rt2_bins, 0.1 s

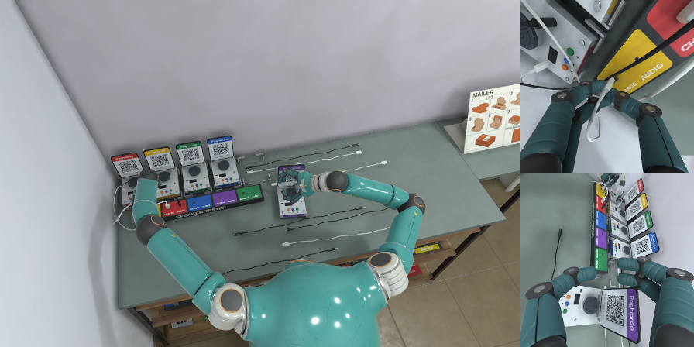R 493 -30 245, 45 70 -55, 76 1 64, 25, tips 0 -22 130, 12 21 130, -12 20 130. L 629 536 79, 10 37 -92, -80 -52 -30, 0, tips 0 7 144, 12 -10 147, -12 0 144. Base. Camera -257 201 1388, 58 -12 -80, -21 -98 -1

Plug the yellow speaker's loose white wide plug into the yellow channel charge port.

0 128 128 128 128 128 128 204 128 128 128 128 128 128 128 128 128 126 128 128 128 128 128 255 128 128 128 128 128 128 128 128 128 128 128 128
